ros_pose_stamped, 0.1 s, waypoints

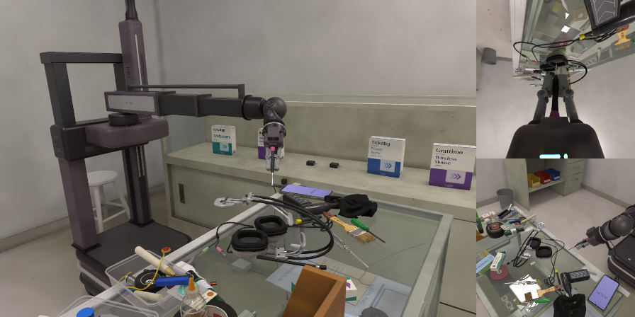R 968 -118 137, 32 -58 -75, 87 48 0, 10. Camera 1438 -846 396, -61 75 -26, 78 63 -3
pose: {position: {x: 0.9678, y: -0.1177, z: 0.1374}, orientation: {x: 0.475, y: 0.805, z: -0.179, w: 0.307}}
gripper: {position: 0.0097}

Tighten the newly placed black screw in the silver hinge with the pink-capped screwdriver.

pose: {position: {x: 0.9678, y: -0.1179, z: 0.1823}, orientation: {x: 0.477, y: 0.808, z: -0.174, w: 0.299}}
gripper: {position: 0.0000}
